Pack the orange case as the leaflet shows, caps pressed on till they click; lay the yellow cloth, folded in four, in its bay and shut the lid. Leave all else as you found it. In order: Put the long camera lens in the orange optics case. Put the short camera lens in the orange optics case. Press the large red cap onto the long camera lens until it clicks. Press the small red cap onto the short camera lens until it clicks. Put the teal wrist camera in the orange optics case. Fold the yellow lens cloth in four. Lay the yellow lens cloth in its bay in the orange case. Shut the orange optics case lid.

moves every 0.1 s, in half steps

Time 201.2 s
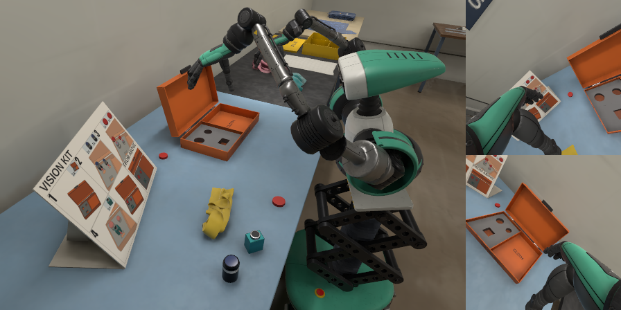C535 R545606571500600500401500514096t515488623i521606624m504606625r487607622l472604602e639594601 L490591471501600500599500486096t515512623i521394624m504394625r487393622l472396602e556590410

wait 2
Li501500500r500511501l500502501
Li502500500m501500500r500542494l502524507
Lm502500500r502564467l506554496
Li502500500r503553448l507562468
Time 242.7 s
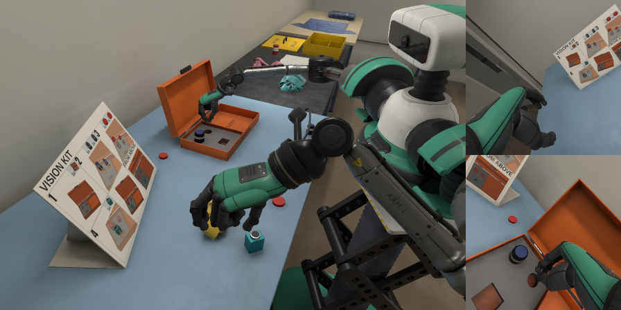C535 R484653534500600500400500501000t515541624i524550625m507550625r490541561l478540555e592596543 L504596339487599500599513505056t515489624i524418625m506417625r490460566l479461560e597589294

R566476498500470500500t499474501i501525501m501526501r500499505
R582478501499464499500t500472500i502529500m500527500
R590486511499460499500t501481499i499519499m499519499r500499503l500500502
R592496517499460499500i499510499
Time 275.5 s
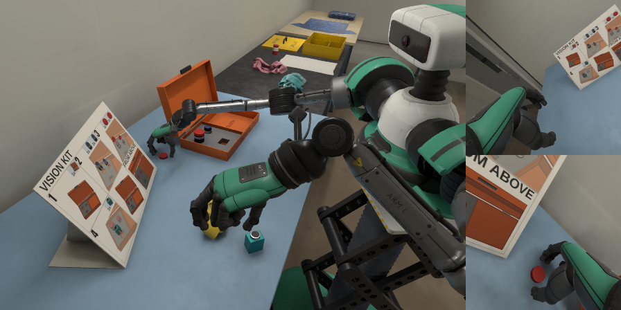C535 R443673496500600500403500522055t515512625i524581625m506582625r490540566l479539560e551613498 L504595339486599500599514505056t515489624i524418625m506417625r490460566l479461560e597589294

R500510500
R500510500
R500500500t501501500
Rt501502500
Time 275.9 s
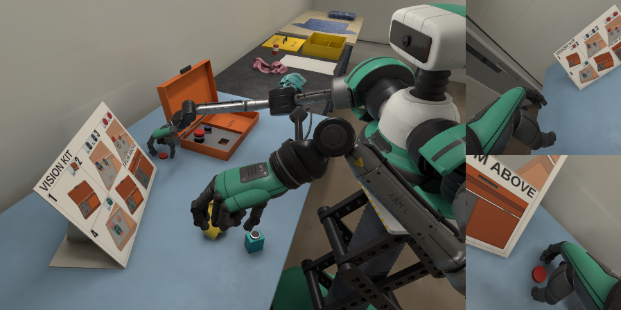C535 R443674496500600500403500522055t514511624i524581625m506582625r490540566l479539560e550613497 L505595339486599500599514505056t515489624i524418625m506417625r490460566l479461560e597589294

Rt501501500
hold
hold
hold
Rt500503500i500497500m500498500
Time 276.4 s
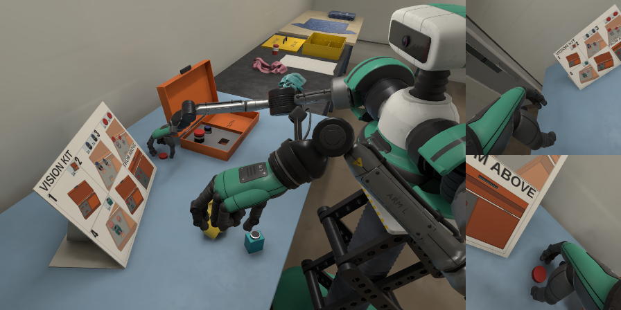C535 R443674496500600500403500522054t515512624i524581625m506582625r490540566l479539560e550613497 L505595339486599500599514505056t515489624i524418625m506417625r490460566l479461560e597589294

Rt500505500i500495500m500495500
Ri500495500
Rt500505500i500495500m500495500
Rt500504500i500495500m500496500
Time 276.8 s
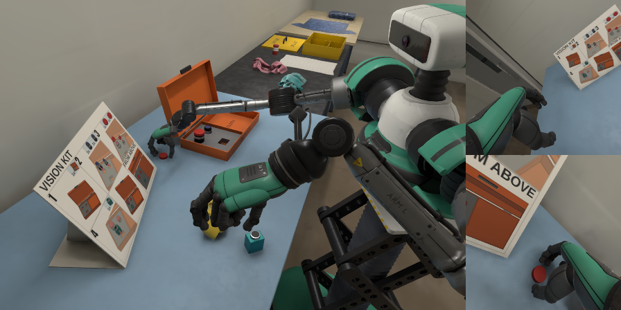C535 R443674496500600500403500522044t515516624i524575625m506576625r490540566l479539560e550613497 L505595339486599500599514505056t515489624i524418625m506417625r490460566l479461560e597589294

Rt500504500i500495500m500496500
Rt500504500i500495500m500496500
Rt500505500i500495500m500496500
Rt500505500i500495500m500496500
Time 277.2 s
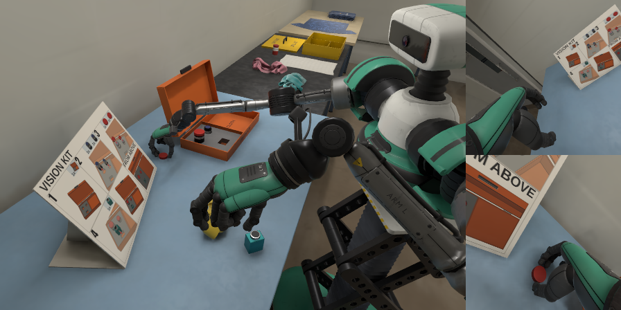C535 R443674496500600500403500522035t515520625i524569625m506571625r490540566l479539560e550613497 L505595339486599500599514505056t515489624i524418625m506417625r490460566l479461560e597589294

Rt500505500i500495500m500496500
Rt500505500i500495500m500496500
Rt500501500i499500500m500496500
Ri500501500m500496501
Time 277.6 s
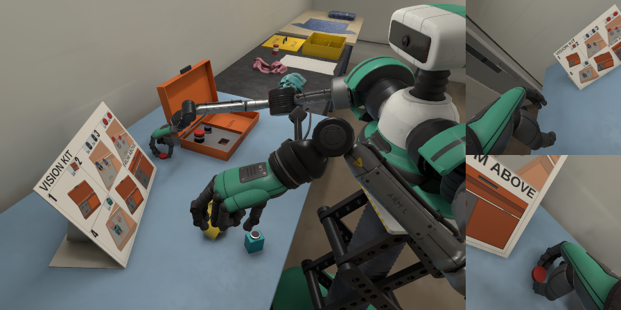C535 R443674496500600500403500522030t515521625i524567626m506567625r490540566l479539560e550613497 L505595339486599500599514505056t515489624i524418625m506417625r490460566l479461560e597589294

Rm500496500
Rt500504500i500498500m501500500
Rt500510498i499495499m500498498r500500499l500500499
Rt501515497i499493498m500496498r500500497l501500497
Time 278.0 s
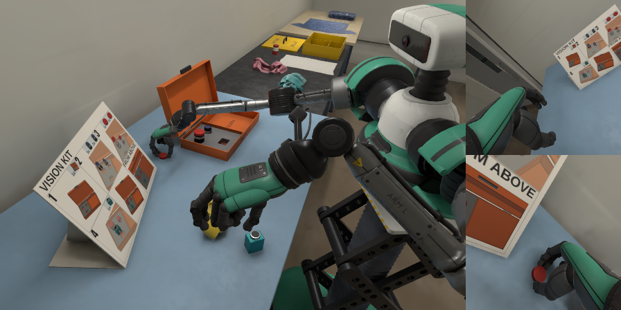C535 R443674496500600500403500522028t515523625i524566626m506566625r490540565l478539559e550613497 L505595339486599500599514505056t515489624i524418625m506417625r490460566l479461560e597589294

Rt501517496i499492498m499494498
Rr500500497
Ri499492498m500493498r500500497l501500497
hold
